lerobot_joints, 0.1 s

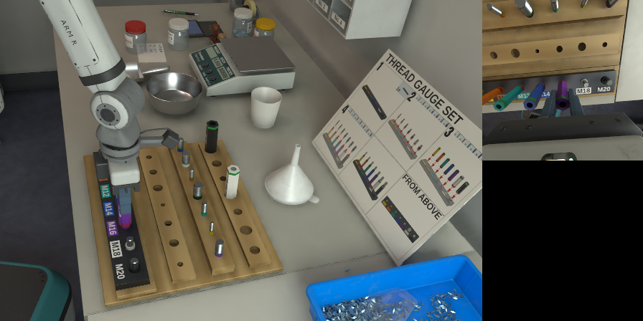R joints 10 36 120 0 24 -32, 502 -82 98, 0 0 -100, 37 -93 0, 21. Torso joints 518. Base. Camera 694 -756 782, 2 77 -63, 99 6 10
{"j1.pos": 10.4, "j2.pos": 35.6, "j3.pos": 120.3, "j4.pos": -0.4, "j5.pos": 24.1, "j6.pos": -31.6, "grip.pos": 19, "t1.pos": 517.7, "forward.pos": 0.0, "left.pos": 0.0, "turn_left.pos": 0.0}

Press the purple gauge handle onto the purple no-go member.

{"j1.pos": 10.4, "j2.pos": 36.4, "j3.pos": 120.1, "j4.pos": -0.4, "j5.pos": 23.5, "j6.pos": -31.6, "grip.pos": 0, "t1.pos": 517.7, "forward.pos": 0.1, "left.pos": 0.0, "turn_left.pos": 0.0}
